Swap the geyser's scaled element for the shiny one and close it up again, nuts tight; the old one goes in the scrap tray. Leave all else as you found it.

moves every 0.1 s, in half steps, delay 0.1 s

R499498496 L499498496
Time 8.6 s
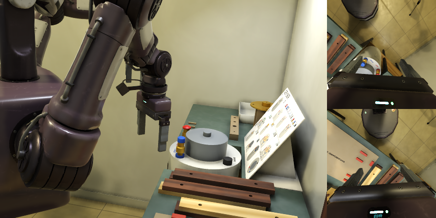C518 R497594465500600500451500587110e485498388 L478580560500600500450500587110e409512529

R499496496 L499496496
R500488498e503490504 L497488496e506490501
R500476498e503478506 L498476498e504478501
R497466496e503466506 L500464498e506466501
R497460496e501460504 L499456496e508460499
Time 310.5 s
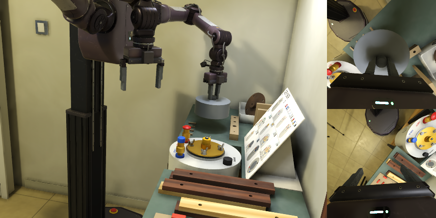C518 R486569513500600499588501547110e418489487 L567613645500600500584500555030e537519709

L479466398e560484425
L479468396e557476417
L479472396e551468408
L477476396e544460399
L477478396e535464396
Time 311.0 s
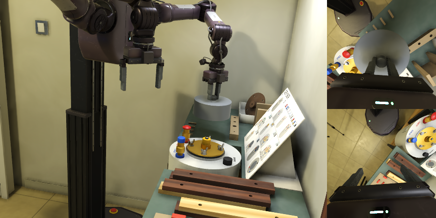C518 R486570513500600499588501547110e418489487 L562605616500600500584500555030e553513688

L475484397e527470393
L473488397e518476390
L475490397e509484392
L475492397e503498396
L475494399e495502396
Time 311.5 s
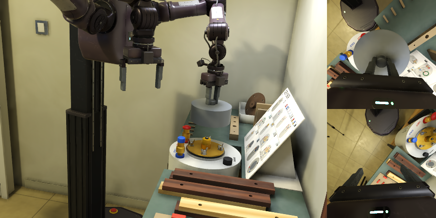C518 R486570512500600499588501547110e418489487 L556602586500600501584500555030e559505658

L476506404
L477522414
L487538449
L496548486
L501532506
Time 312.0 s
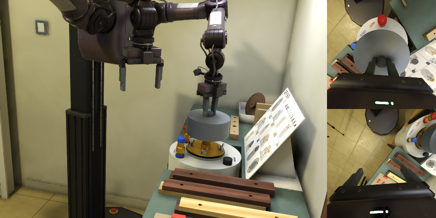C518 R486570512500600499588501547110e418489487 L551608565500600501584500555030e557509633

hold
hold
hold
L498510500
L498522502
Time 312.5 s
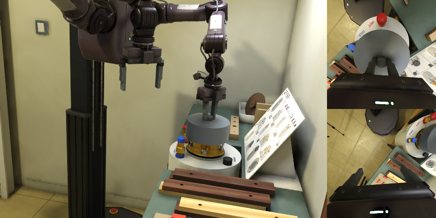C518 R486570512500600499588501547110e418489487 L551611565500600500584500555030e557512633

L501532504
L501538506e499516490
L499540506
L498538502
L496534503
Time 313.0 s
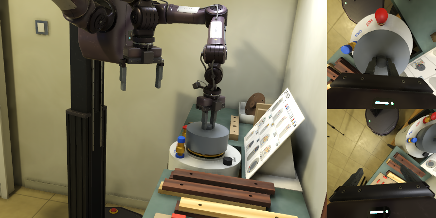C518 R486570512500600499588501547110e418488486 L551622566500600500584500555030e557516631

L498526502
L498520502
L498514502
L498506502
L498504502
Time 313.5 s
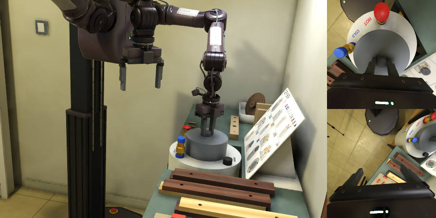C518 R486569513500600499588501547110e418488486 L551628565500600500584500555031e557521630

hold
hold
L498510502
L498518502
L498524502
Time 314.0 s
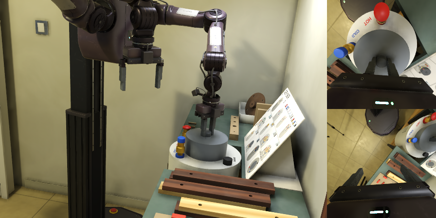C518 R486569513500600499588501547110e418488486 L551628565500600500584500555030e557521630

L498530502
hold
hold
hold
L498518500
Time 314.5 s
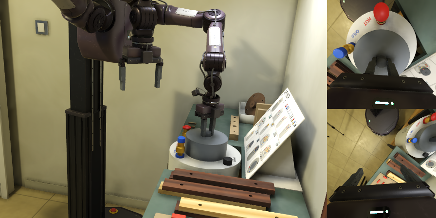C518 R486569513500600499588501547110e419488486 L551628566500600500584500555030e556522629

L498508500
L498500500
L498494500
L498492500
hold
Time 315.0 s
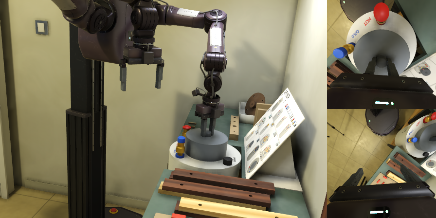C518 R486570512500600499588501547110e419488487 L552628566500600500584500555030e557522630

hold
hold
L498494500
L498498500500500500529
hold
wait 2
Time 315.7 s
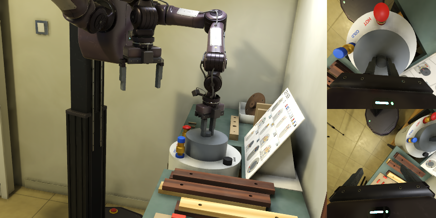C518 R486569513500600499588501547110e418488486 L552628566500600501584500555030e557522630

hold
hold
hold
hold
L499498504
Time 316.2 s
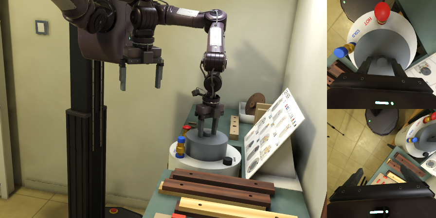C518 R486570512500600499588501547110e418488486 L551628565500600500584500555059e557521630

L498488502
L498474502e500480500
L498462502
L499450504
L501436504
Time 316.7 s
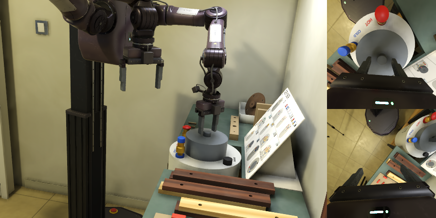C518 R486570512500600499588501547110e418489487 L551623565500600500584500555059e557518630

L497428507
L485424520
L473424540e506454542
L461442562e505456552
L448462576500500500500e502456556
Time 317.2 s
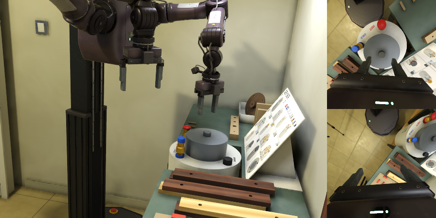C518 R486570512500600499588501547110e418489487 L548603569500600500584500555059e558507638

L443472583e500466559
L443472583e501478561
L443474583e499486561
L447474580e496488559
L455478567e495492549
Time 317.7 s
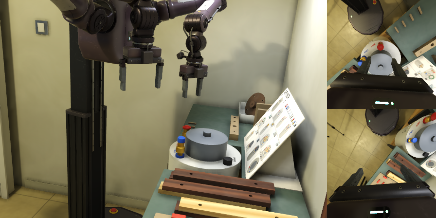C518 R486570512500600499588501547110e418489487 L533595591500600500583500555059e558499655

L467484549e495494535
L482492527
hold
hold
hold
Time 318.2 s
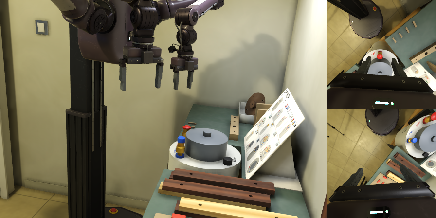C518 R486569513500600499588501547110e418489487 L526591602500600500583500555059e557497664

hold
hold
L499500504
L499500506
hold
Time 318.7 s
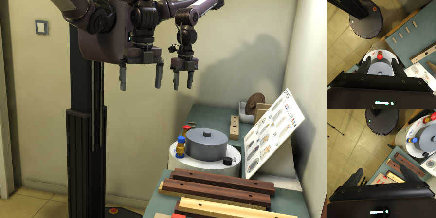C518 R486569512500600499588501547110e418489487 L526591602500600500584500555059e557497663

hold
hold
hold
hold
hold
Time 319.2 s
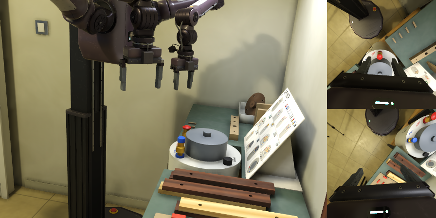C518 R486570512500600499588501547110e418489487 L526591602500600500584500555059e557497664

hold
hold
hold
hold
hold
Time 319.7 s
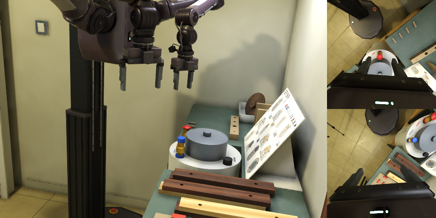C518 R486570512500600499588501547110e418489487 L526591602500600500584500555059e557497664

done
